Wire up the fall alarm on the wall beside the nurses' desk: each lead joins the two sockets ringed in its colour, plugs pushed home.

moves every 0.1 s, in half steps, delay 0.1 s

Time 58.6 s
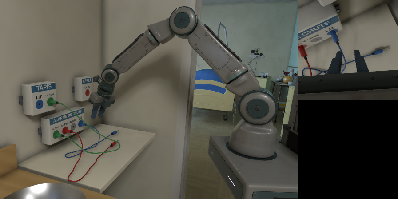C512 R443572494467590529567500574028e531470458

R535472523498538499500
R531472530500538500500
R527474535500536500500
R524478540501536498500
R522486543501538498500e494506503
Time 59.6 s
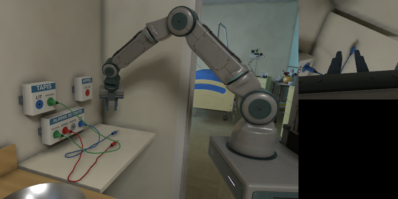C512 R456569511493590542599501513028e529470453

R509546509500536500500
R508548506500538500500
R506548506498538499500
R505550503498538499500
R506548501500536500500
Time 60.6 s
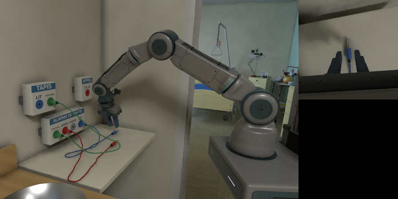C512 R459590513517591538590501457028e514490453

hold
R500514500
R500528500
R500534500501498498500
R498528499
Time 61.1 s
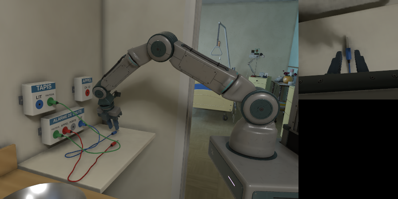C512 R459594513517591538590501457028e513491453

R500524500
R499518502
R500512500
R500508500
hold
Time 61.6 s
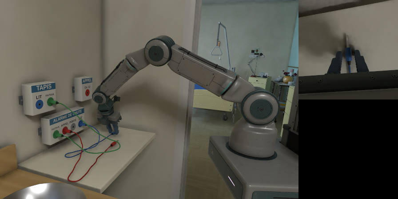C512 R459599513518591539591500458028e511495453

hold
R500500500500500500472
hold
hold
hold
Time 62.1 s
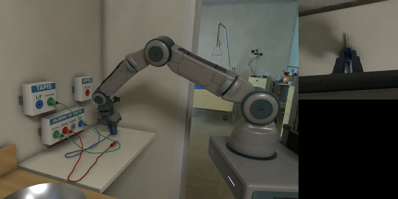C512 R459599513518591539591500458013e511496453

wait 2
R501484494500498500500
R500468487500494500500
R496450469500484500500e523452483
R495440450500474500500
R493436435500466500500
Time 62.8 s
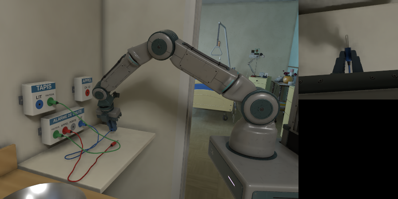C512 R459591508514591540594500466013e513490451

R493440428500462500500
R494446426500462500500
R495448425500462500500
R492450421500462500500
R493450419500460500500
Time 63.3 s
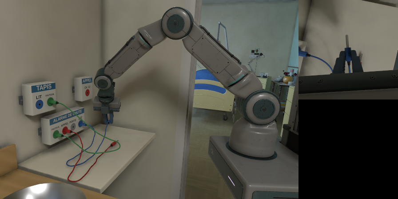C512 R457576489499590543600501501013e523473440

R493452419501460498500
R493454419500462500500
R491456418498462499500
R489456417498460499500
R487454418500460500500e538474493
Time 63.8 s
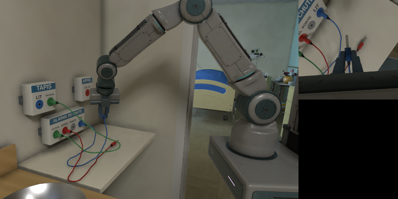C512 R454563467484590540593501537013e535462432

R483456416500460500500
R478456418500462500500
R471458419500462500500
R457462423500460500500
R446466431500460500500
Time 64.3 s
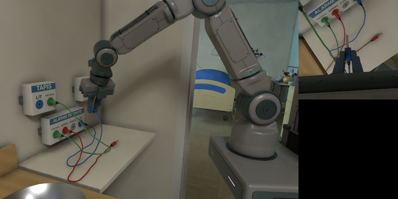C512 R448552444471590532574500568013e542456429

R431474447500460500500
R418484463500462500500
R411498484500462500500
R416506501499464502500
R439508508499474502500
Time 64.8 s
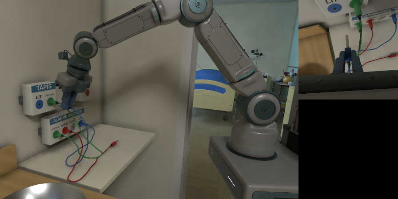C512 R425547434461590518542500591013e531465433

R460506511499482502500
R482504504
R494502503
hold
hold
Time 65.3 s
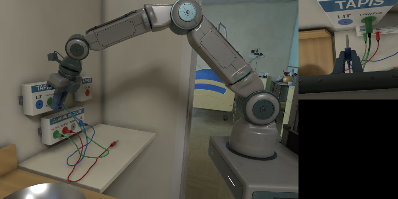C512 R420548436459590515534500594013e528468436

R489500503
R477498508
R472500510
R475500509
R480500508
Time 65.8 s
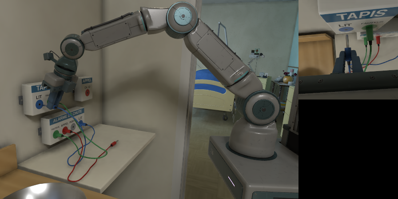C512 R415548437459590515535500594013e525471437

R481498506
R481500506
R477500508
R475502509
R472502510501500503500
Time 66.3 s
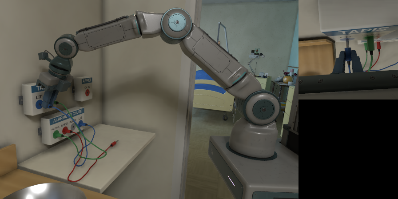C512 R411548439460590515535500594014e521476437

R467502512
R464502513
R462502512501498507500
R465502511502498508500
hold
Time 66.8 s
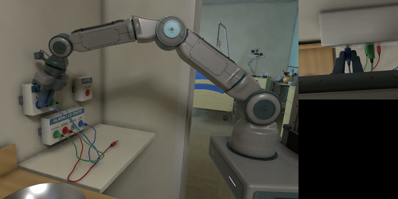C512 R406548441460591515534500594014e516482438

hold
hold
R487502502501500507500
R498502499500500504500
R501502498
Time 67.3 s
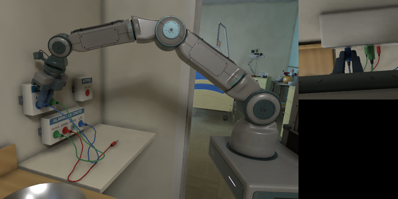C512 R406548441460591515534500594014e516482438

hold
hold
hold
hold
R500502500501500503515
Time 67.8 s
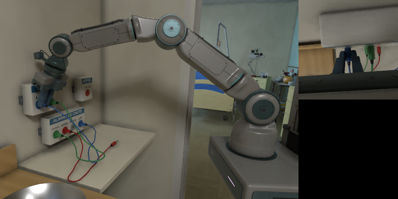C512 R406548441460590515534500594014e517481438

hold
hold
hold
hold
hold
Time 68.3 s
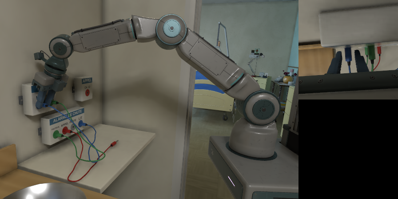C512 R406548441459590515534500594029e517480438

R504496500500502500500
R518488496500508500500
R538480493500516500500
R564468495500528500500e546444486
R580464506500536500500
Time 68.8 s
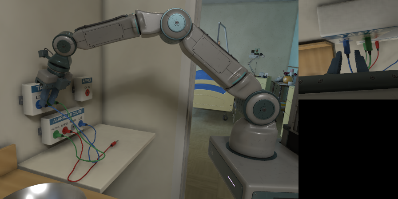C512 R412545440460590518542500591029e520476436

R587468519500538500500
R587476532500538500500
R583484549499538497500
R579490560499538497500
R573496568501538498500
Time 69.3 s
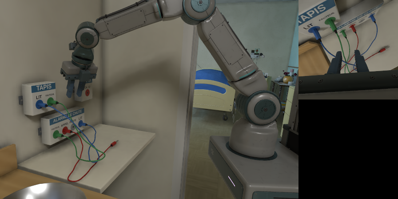C512 R435538448469590530571501570029e536461433

R566502571500538500500
R563514574500538500500
R559530572501538498500
R553546562501538498500
R546562554498538499500
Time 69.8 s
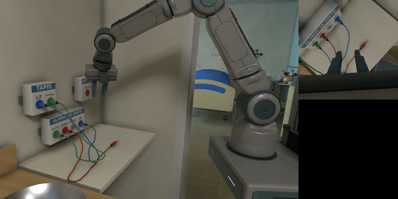C512 R452543466482590539591501541029e544455434

R540574544498538499500
R533582536500538500500
R525588525501538498500
R519590519500538500500e449540502
R515592515500536500500
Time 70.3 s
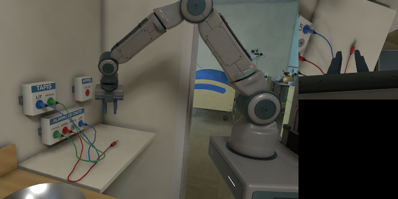C512 R462567477498591542600501503029e533463434

R512592511500536500500
R509586505500534500500
R507574504500530500500
R504554502500522500500
R503534499500514500500
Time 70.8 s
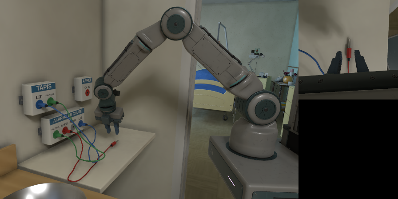C512 R464587478510591541597500476029e522474434

R501514498
hold
R500500500
hold
R500504500500502500500
R501518503500506500500
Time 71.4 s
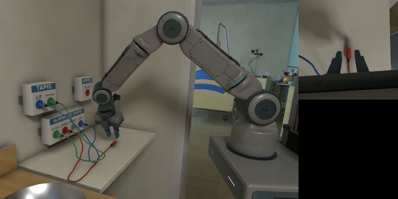C512 R464590478511591541596500472029e519477434

R501530503500510500500
R501534503500508500500
R499528502500504500500
R500522500
R500518500
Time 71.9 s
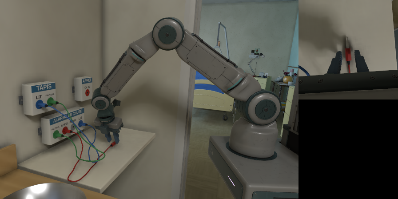C512 R464596479514591540594500466029e516482434

R500512500
R500506500
hold
hold
R500500500500500500471
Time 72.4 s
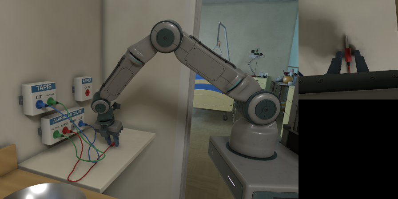C512 R464599479514591540594500466029e514484434

hold
hold
hold
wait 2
R499486502500496500500
R498470504500488500500
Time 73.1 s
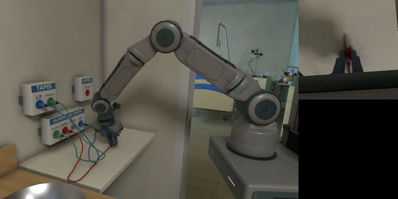C512 R464599479514591540594500466013e514484434

R494456508500476500500
R492452511500468500500e530460516
R492452516500464500500
R491452518500462500500
R488454518500462500500
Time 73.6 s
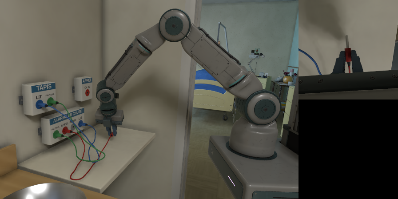C512 R462586482501591542600500496013e523473437

R486454518500462500500
R487456520500462500500
R487456520500462500500
R488458523500462500500
R488458523500462500500
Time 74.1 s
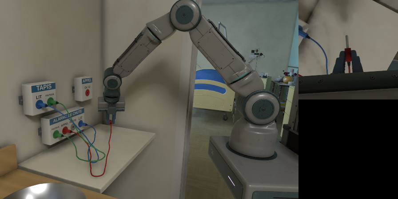C512 R459575487488590541596500528013e530467441

R486458522498462499500
R486456522498462499500
R484456521499462502500
R484458521499462502500
R484460521500462500500
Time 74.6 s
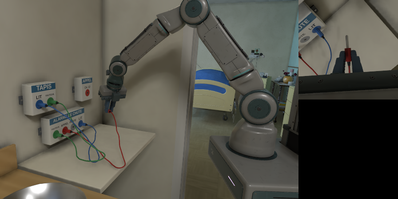C512 R455564493474591534580501559013e539461450

R483460523500462500500
R482460522500462500500
R482460522500460500500
R477464522500460500500
R473468522500462500500
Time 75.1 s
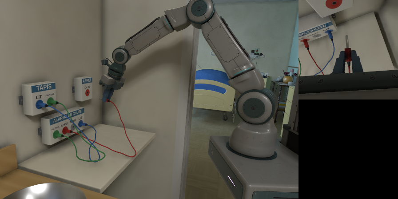C512 R451553499464590523554500584013e546460461

R473478517500468500500
R476486512499476502500
R486494506499486502500
hold
R500500500
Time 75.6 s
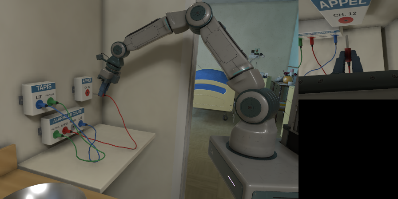C512 R445548503460590514534501594013e548463471

hold
R497500501
R487498507501500498500
R476498512
R471500512e480522512
R475500509e483520511
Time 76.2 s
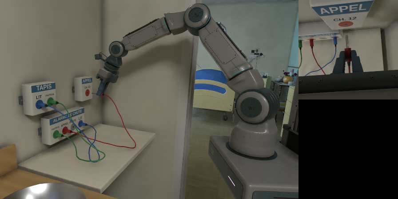C512 R443548504460591515534500594013e545465471

R480498508e485516508
R481498506e486514504
R480500508e484514505
R479500509e484516505
R476500507e482518504
